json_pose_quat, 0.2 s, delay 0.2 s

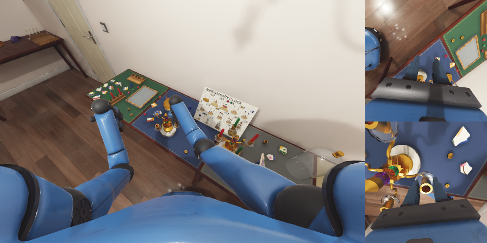R 602 36 960, 0 1 -100, -22 -98 -1, 35. L 545 385 1058, 28 10 -95, 95 14 29, 35. Base. Head -1 54. Camera 103 -1 1681, 58 -1 -81, -1 -100 0
{"right": {"position": [0.602, 0.036, 0.960], "rotation": [0.003, -0.994, 0.111, 0.000], "gripper": 0.035}, "left": {"position": [0.545, 0.385, 1.058], "rotation": [0.075, 0.641, 0.752, 0.131], "gripper": 0.035}, "base": [0.000, 0.000, 0.000], "head": [-0.010, 0.950]}

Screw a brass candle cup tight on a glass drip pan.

{"right": {"rotation": [0.001, -0.987, 0.162, -0.001], "gripper": 0.022}}
